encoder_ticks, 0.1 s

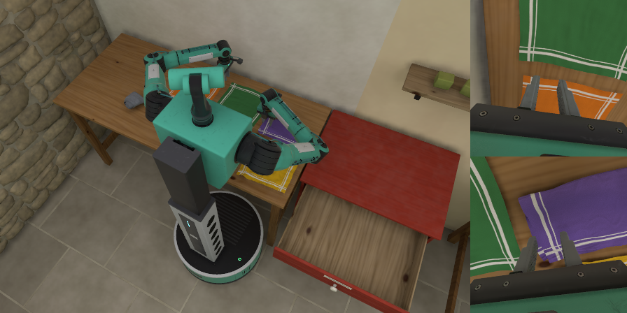R joints 48 21 -69 96 51 -96 67, 525 -44 844, 0 0 -100, -1 -100 0, 36. L joints 67 45 -76 86 74 -85 -47, 647 293 921, 1 -1 -100, -100 -5 -1, 28. Torso joints 717. Base. Camera -536 -533 2385, 43 29 -85, 51 -86 -4
2591,2285,1262,3144,2632,951,2805,36,2806,2555,1181,3029,2886,1078,1512,28,717,0,0,2048

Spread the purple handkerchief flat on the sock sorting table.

2593,2284,1263,3136,2632,954,2799,36,2806,2555,1181,3029,2886,1078,1512,28,717,0,0,2048
